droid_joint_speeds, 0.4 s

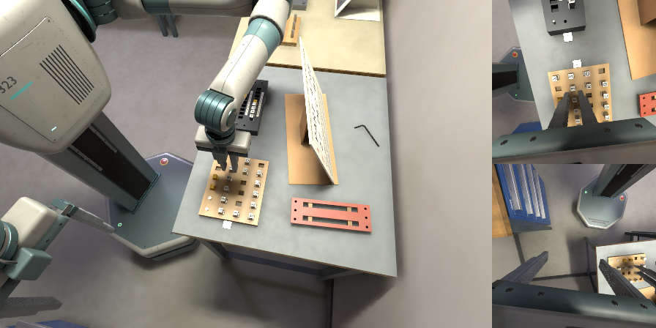R joints 101 57 -76 138 -68 101 -97, 393 -262 1073, 0 0 -100, 0 100 0, 128. L joints 86 31 -97 122 82 -84 17, 478 98 869, -1 0 -100, 97 26 0, 22. Torso joints 687. Base. Camera 701 -162 1540, -24 38 -89, 89 44 -5

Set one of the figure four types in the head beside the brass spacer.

[0.00, 0.00, 0.00, 0.00, 0.00, 0.00, 0.00, 0.00, -0.06, -0.05, -0.03, -0.05, -0.07, 0.02, 0.01, 0.83, 0.000, 0.000, 0.000, 0.000]
